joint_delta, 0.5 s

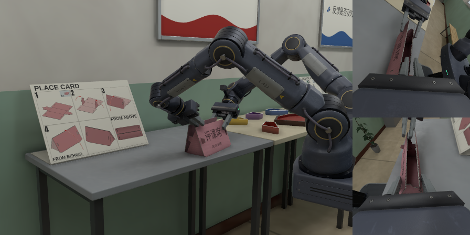R joints 0 49 2 83 41 58 63, 536 -13 85, -6 82 -57, 100 7 0, 53. L joints 20 46 14 75 25 78 91, 523 145 120, -17 -83 -54, -92 -7 40, 12. Torso joints 428. Camera -172 1211 365, 59 -79 -17, -80 -60 0

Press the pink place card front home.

R503497503510503495492482 L528420497501503587511540
